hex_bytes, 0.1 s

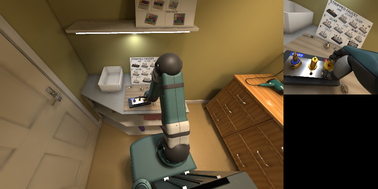R 31 750 546, -28 96 7, 18 -2 98, 34, tips 15 23 124, 24 72 125, 6 71 125. Base. Head -12 52. Camera 821, 0 78 62, 100 0 0

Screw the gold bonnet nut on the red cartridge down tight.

80080080082B6A360999F800800800800800800800800800800800800800800
